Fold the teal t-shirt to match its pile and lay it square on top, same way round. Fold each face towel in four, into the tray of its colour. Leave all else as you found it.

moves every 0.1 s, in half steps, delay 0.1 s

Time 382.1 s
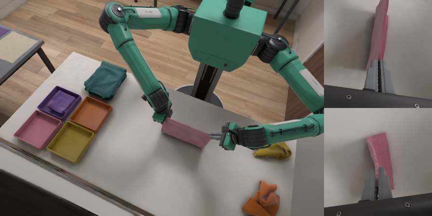C560 R511722358521598505540487591003e454627427 L564713334451580534540486591002e680670342

R482536463507500498500 L482536461507500498500
R482536461506500495500 L482538461507498498500
R484536464505500497500e515540465 L482536461505498497500
R483534466505500497500e519538464 L482534461506500495500
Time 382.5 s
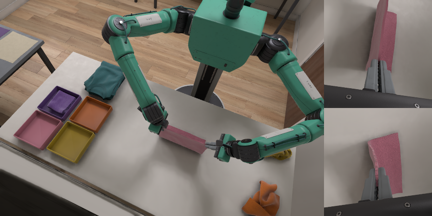C560 R508730350523597510539481590003e456636420 L560721325452579538539481590002e673675340

R483530466504500499500 L484532464
R481528465502500499500 L484528464502500499500
R484526464502500499500 L484526464
R485528466 L483526466502498499500
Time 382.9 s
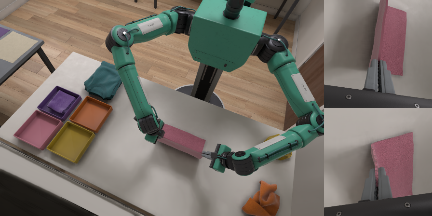C560 R504736342525596513539478589003e460643414 L556728317453579540540478589002e665679338

R485526466 L484526464e458512494
R483526466502500501500 L486526464e456510493
R483526466502500499500 L485526466501500498500e454510495
R485528466 L485528466e446514492
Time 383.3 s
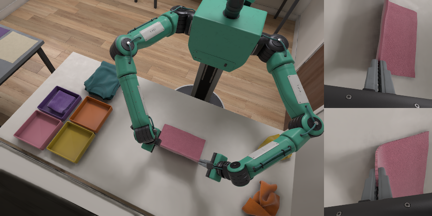C560 R500743333525596515539476589003e464650408 L552734308454579541539476589002e656681337

R483526466 L484528464502500499500e445514496
R483526466502500501500 L484528464
R485526466502500499500 L484526464
R486524469 L485524466501500498500
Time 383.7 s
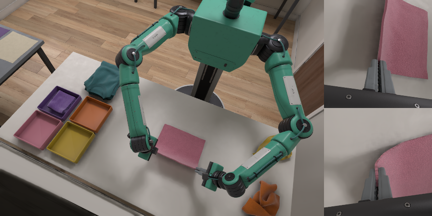C560 R497748326526595516539475589003e470659403 L549740301454578542539475589002e646684336

R491514481500500500500 L491514481
hold
hold
hold
